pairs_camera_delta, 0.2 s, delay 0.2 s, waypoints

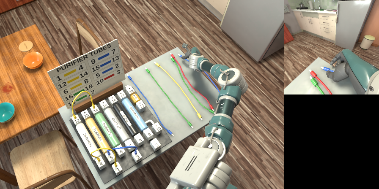R 260 -239 1585, -44 7 89, 66 -66 37, 12, tips 15 28 124, 15 66 125, 6 44 74, -10 40 66, -21 39 59. Base. Camera 2092, -1 -50 -87

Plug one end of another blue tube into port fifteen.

position x=-10 y=+4 z=+28 rotation rx=-0.3 ry=-0.1 rz=+0.3 grip=+1 thumb thumb_x=-1 thumb_y=+0 thumb_z=+0 index index_x=+0 index_y=+0 index_z=+1 middle middle_x=+0 middle_y=+0 middle_z=+0 ring ring_x=+0 ring_y=+0 ring_z=+0 little little_x=-1 little_y=+0 little_z=+0 | base forward=+0 left=+0 turn_left=-0.1
